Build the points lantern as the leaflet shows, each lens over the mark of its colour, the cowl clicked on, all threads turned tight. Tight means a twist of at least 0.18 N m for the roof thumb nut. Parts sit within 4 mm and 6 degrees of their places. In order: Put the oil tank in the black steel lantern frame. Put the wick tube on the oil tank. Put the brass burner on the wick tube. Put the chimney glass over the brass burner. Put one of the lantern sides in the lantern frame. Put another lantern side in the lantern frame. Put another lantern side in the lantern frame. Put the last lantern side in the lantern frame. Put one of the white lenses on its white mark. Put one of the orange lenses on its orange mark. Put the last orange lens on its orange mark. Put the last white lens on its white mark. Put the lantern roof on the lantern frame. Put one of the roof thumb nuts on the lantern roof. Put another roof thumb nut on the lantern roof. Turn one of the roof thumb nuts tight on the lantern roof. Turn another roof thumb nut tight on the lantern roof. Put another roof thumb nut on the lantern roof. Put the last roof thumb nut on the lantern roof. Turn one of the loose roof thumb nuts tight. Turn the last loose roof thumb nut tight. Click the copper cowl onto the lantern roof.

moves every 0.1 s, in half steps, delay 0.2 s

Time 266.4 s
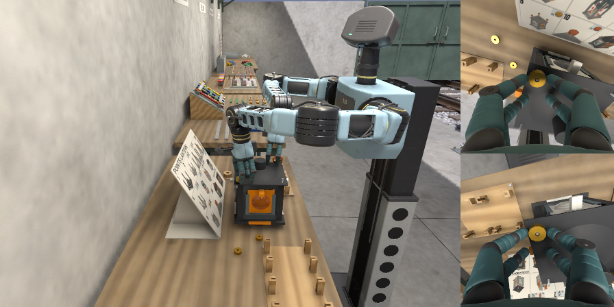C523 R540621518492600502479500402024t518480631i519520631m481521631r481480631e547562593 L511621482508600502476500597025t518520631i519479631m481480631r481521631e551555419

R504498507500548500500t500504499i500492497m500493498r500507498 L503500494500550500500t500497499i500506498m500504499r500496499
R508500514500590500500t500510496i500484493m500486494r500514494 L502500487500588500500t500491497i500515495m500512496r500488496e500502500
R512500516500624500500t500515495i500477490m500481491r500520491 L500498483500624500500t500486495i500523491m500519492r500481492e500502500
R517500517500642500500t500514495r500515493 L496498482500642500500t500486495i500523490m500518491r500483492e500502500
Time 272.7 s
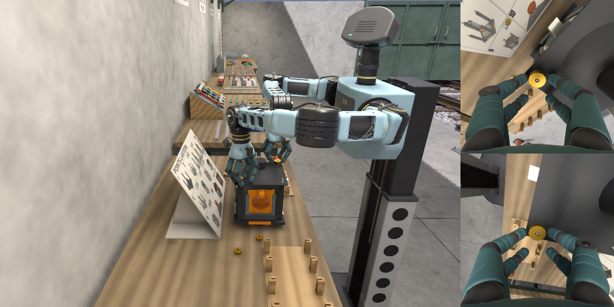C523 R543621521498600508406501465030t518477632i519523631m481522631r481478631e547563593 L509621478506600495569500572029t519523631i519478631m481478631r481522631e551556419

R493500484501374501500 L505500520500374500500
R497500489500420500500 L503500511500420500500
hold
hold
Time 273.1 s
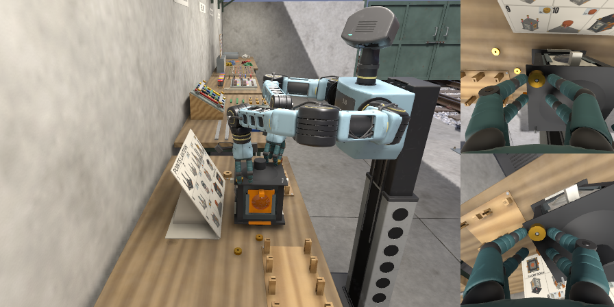C523 R540621518493600504465501406030t518477632i519523631m481522631r481478631e547563593 L511621481508600501492500600029t519523631i519478631m481478631r481522631e551555419

hold
hold
R503500503500504503500t500506499i500495500m500496500r500505500 L503498500499504499500t500495500i500506499m500504500r500496500
R501500504500506503500 L503496500499508499500
R501498504499508501500t500506500m500496500 L503496500499510499500t500495500m500504500
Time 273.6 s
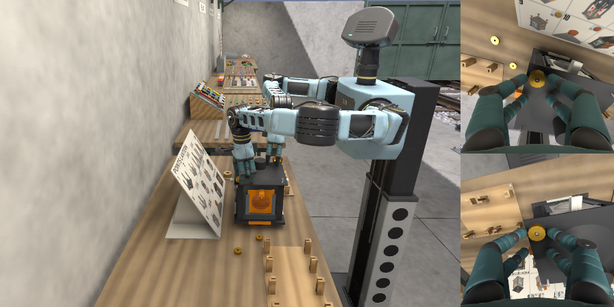C523 R540621517493600502480501402030t518477632i519523631m481522631r481478631e547563593 L511621482507600502476500597029t519523631i519478631m481478631r481522631e551555419

R504498504500516500500t501500500m500496500r500504500 L503496500500518500500t500501500i500499500m500504500r500496500
R505498509500550500500t500502499i500495499m500497499r500503499 L503498494500550500500t500497499i500504499m500503499
R510500513500590500500t500508497i500486495m500489496r500511496 L502498487500590500500t500491497i500514495m500511496r500490496
R512500516500624500500t500514495i500479491m500482492r500518492 L499500482500624500500t500486494i500522491m500518492r500483492e499504501
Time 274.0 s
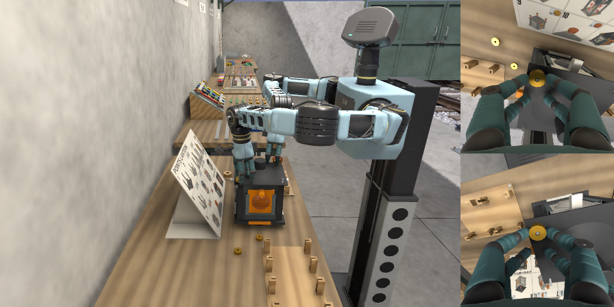C523 R540621518492600502476500403022t518481632i519520631m481518631r481483631e547563593 L511621481508600501482500598023t519519631i519480631m481482631r481518631e551555419

R517500517500642500500t500515494i500477490m500482492r500518491 L495500480500642500500t500486494i500523490m500518492r500482491e499502501
R520500515500650500500t500515494i500477490m500487494r500513494 L490498481500650500500t500485494i500523490r500487494e499502501
R524500510500652500500i500477490 L488498484500652500500m500509496r500491496e499502501
R524498505500654500500m500490496 L483498488500652500500e499504501
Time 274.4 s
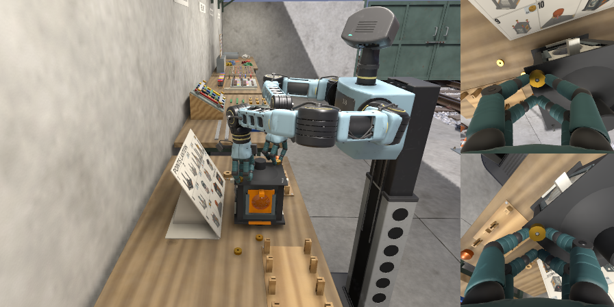C523 R541621520495600506425500433019t518483630i519518631m481506626r481494626e547563593 L510621479508600496540500592018t519517630i519482630m481494626r481506626e551556419

R525498501500654500500e500498500 L482498493500654500500e499504501
R524498496500654500500 L479498498500654500500e499504501
R521500491500654500500 L477498502500654500500e499504501
R519500488500654500500 L480498508500654500500e499504501
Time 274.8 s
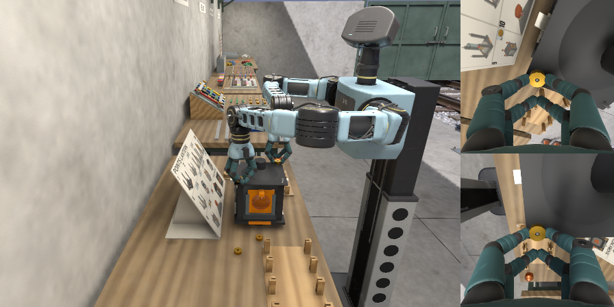C523 R545621521501600508401500515018t518483630i519518631m481506627r481495627e547564593 L508621476502600492596500528018t519517630i519483630m481494626r481506626e551556419

R516500485500656500500 L481498512500654500500e499506501
R510498482500654500500 L486500517500654500500e499506501
R506498480500654500500 L488498520500652500500e499506501
R500498480500654500500 L494498523500652500500e497508503
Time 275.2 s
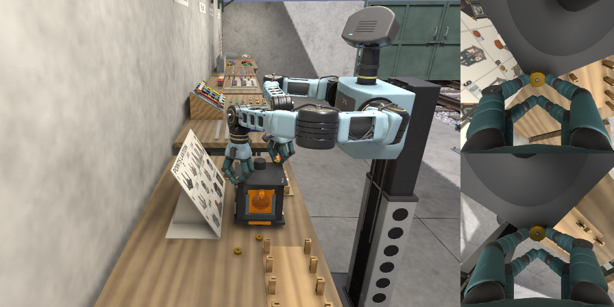C523 R548622519507600504448500586018t518483630i519518631m481506627r481494627e547564593 L504621477495600493583500444018t519517630i519483630m481494626r481506626e551557419

R498500480500656500500 L498498524500654500500e497506503
R492500483500656500500 L502498526500654500500
R489500486500654500500 L507498524500654500500
R485498490499654501500 L512498521500654500500
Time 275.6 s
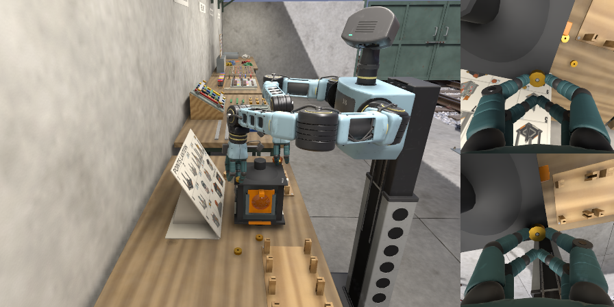C523 R548622515508600497533500594018t518483630i519518631m481506627r481494627e547564593 L502621480492600499510500400018t519517630i519483630m481494626r481506626e551558419

R482498493499654501500 L517498520500654500500e497510503
R480498497499654501500 L521500516500654500500e499508501
R480500502500654500500 L522498512500654500500e499508501
R481500507500654500500 L524498508500654500500e499508501
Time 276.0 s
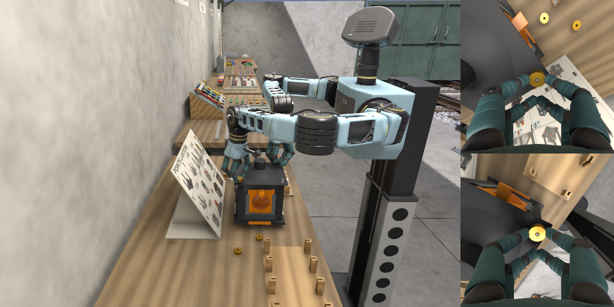C523 R546622512503600492594500534018t518483630i519518631m481506627r481494627e547563593 L503621484494600506429500429018t519517630i519483631m481494626r481506626e550560418

R483500511500654500500 L524498502500654500500e499508501
R484500515500654500500 L524500496500652500500e499506501
R487500518500646500500 L521500493500644500500e500504500
R493500515500606500500 L516498493501604499500
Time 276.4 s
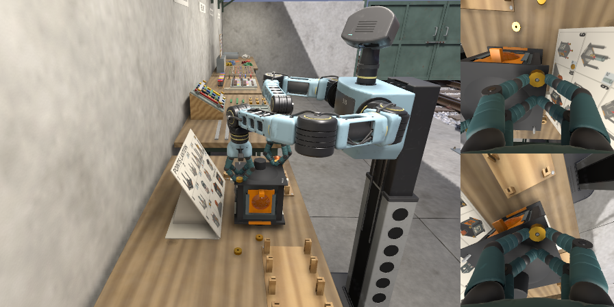C523 R542622513496600493586500449018t518483630i519517631m481506627r481494627e547562593 L507621485501600508400500509018t519517630i519483631m481494626r481506626e550561418

L509498497501558499500
R501498504499522501500 L504498502500522500500
hold
hold
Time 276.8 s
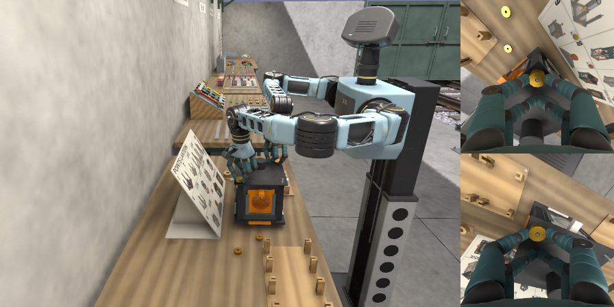C523 R540622515492600497536500407018t518483630i519518631m481506627r481494627e547561593 L509621484506600506427500568018t519517630i519483631m481494626r481506626e550561418

R501500501
R501500501500498500500t500508498i500488496m500495498r500505498 L501498501500498500500t500493498i500512496m500504498r500495498
R501500501500496500500t500499500i500499500m500499500r500499500 L501498501500496500500t500501500i500501500m500499500r500499500
R503500500500492500500t500498500i500502500m500502500r500498500 L501500501500494500500t500502500i500498500m500498500r500502500
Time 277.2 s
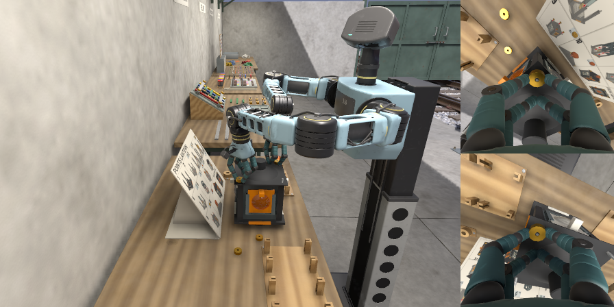C523 R540622515492600497534500406018t518483630i519518631m481506627r481494627e547561593 L509621484506600506428500570018t519517630i519482631m481494626r481506626e550561418

R503500500500492500500t500496500i500504500m500504500r500496500 L501500501500492500500t500504500i500496500m500496500r500504500
R504500496500466500500t500496500i500504500m500504500r500497500 L498500504500466500500
R509498492500422500500 L491498508500422500500
R513498488500382500500t500500499i500503500m500502500 L486496508500382500500m500493502r500507502
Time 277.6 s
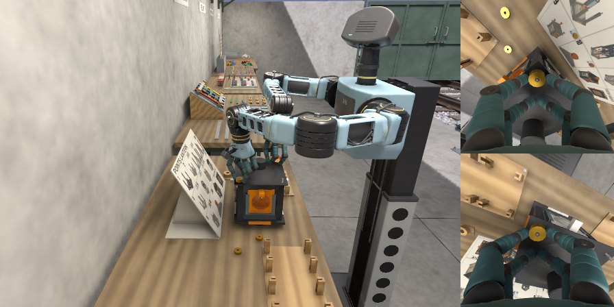C523 R540622515492600497538500407024t518480631i519520631m481509627r481491627e547561593 L509621484506600506426500567025t519520630i519479631m481491627r481509627e550561418

R519498488500358500500t500501500m500503500r500497500e500500500 L481496507500358500500m500491503r500509503e498490504
R521498491500350500500i500499500m500508502r500492502 L482498501500350500500m500491503r500509503
R524498493499348501500t500499501i500499500m500509503r500491503 L480498497499348501500t499501501m500493503r500507503
R526498498499348501500m500508503r500491503 L482500493499348501500m500495502r500505502
